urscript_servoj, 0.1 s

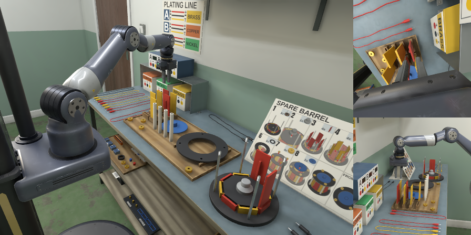R joints -23 65 27 0 87 -66, 662 263 215, 0 1 -100, 100 0 0, 22. Torso joints 569. Base. Camera -72 -755 605, 56 70 -45, 79 -61 4
servoj([-0.4100, 1.1430, 0.4662, 0.0048, 1.5243, -1.1567])
rq_move(204)
set_torso([0.569])
set_base([0.000, 0.000, 0.0000])

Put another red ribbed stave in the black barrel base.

servoj([-0.4112, 1.1447, 0.4642, 0.0046, 1.5251, -1.1562])
